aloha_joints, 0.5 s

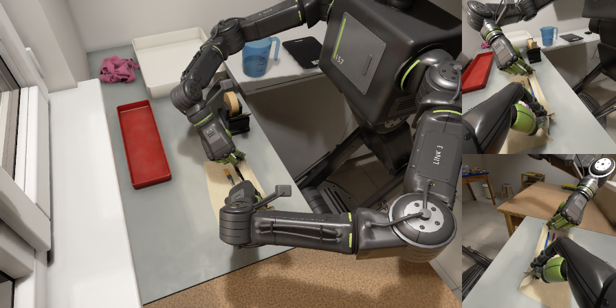R joints 68 19 -75 74 110 -76 -30, 418 27 57, -49 0 -87, 4 100 -2, 0, tips 13 39 125, 24 48 125, 6 52 126, -10 43 56, -22 42 51. L joints 78 45 -91 77 130 -82 -55, 421 194 56, -50 0 -87, -2 100 2, 0, tips 15 -32 124, 22 -44 123, 7 -44 124, -10 -42 56, -22 -42 51. Torso joints 435. Base. Camera 638 548 743, -23 -60 -77, -94 35 1
[1.357, 0.792, -1.592, 1.336, 2.261, -1.438, -0.956, 0.00, 0.015, -0.032, 0.124, 0.022, -0.044, 0.123, 0.007, -0.044, 0.124, -0.010, -0.042, 0.056, -0.022, -0.042, 0.051, 1.187, 0.325, -1.306, 1.299, 1.926, -1.325, -0.520, 0.00, 0.013, 0.039, 0.125, 0.024, 0.048, 0.125, 0.006, 0.052, 0.126, -0.010, 0.043, 0.056, -0.022, 0.042, 0.051, 0.435, 0.000, 0.000, 0.000]

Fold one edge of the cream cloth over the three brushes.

[1.329, 0.646, -1.595, 1.056, 2.311, -1.593, -0.999, 0.00, 0.017, -0.049, 0.118, 0.021, -0.038, 0.121, 0.005, -0.039, 0.120, -0.010, -0.042, 0.056, -0.021, -0.041, 0.051, 1.183, 0.211, -1.287, 1.007, 2.006, -1.460, -0.628, 0.00, 0.017, 0.060, 0.118, 0.021, 0.040, 0.122, 0.005, 0.041, 0.121, -0.010, 0.043, 0.055, -0.021, 0.041, 0.051, 0.435, 0.000, 0.000, 0.000]
